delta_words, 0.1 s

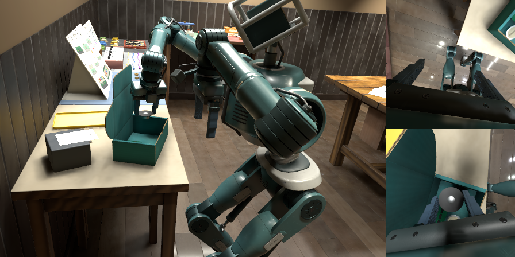R -138 428 1037, -15 93 33, 92 1 40, 52. L 53 335 757, 0 100 0, -24 0 97, 110. Base. Camera 1360, 3 42 91, 100 -7 0

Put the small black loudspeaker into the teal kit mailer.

R down 9 near 2 tipaway 0 close 10 L right 0 B500500500
